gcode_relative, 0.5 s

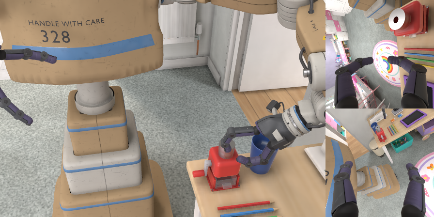R 285 -91 329, 0 76 -65, 86 -33 -39, 126, tips 0 -74 146, 0 74 147. L 407 303 179, -21 -68 -70, 12 70 -71, 30, tips 0 25 130, 0 -22 131. Camera 886 60 737, -76 14 -63, 18 98 0

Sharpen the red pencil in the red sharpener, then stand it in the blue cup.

T1 G91 G1 X-0.3 Y-0.8 Z0.0
T2 G91 G1 X11.6 Y-23.8 Z-44.3 A20.8 B-6.1 C-31.4 S27.0
